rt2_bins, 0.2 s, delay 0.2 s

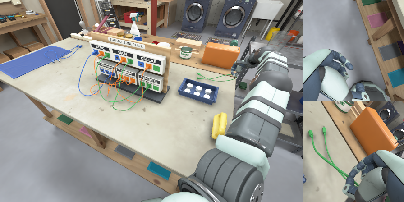R 327 -816 123, 7 7 -99, 71 -71 0, 0, tips 15 31 91, 16 43 92, 5 38 52, -8 36 47. L 459 327 226, -20 -79 -57, -58 -37 72, 20, tips 14 -17 90, 14 -62 91, 5 -37 62, -8 -34 55. Base. Head -37 46. Camera 117 -51 555, 55 -42 -72, -61 -79 0

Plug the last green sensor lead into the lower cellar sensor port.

0 128 128 142 128 128 128 255 128 128 128 128 128 128 128 128 128 128 128 128 128 128 142 128 128 128 192 128 128 128 128 128 128 128 128 128 128 128 128 128 128 128 128 128
